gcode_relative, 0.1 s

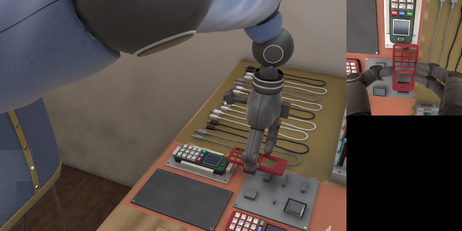R 631 252 42, 1 0 -100, 7 100 0, 48, tips 0 -36 159, 15 35 161, -15 35 161. Camera 709 -463 573, -31 80 -52, 93 37 1

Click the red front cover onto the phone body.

G91 G1 X-20.0 Y-1.4 Z-0.6 A0.0 B0.0 C0.0 S33.0
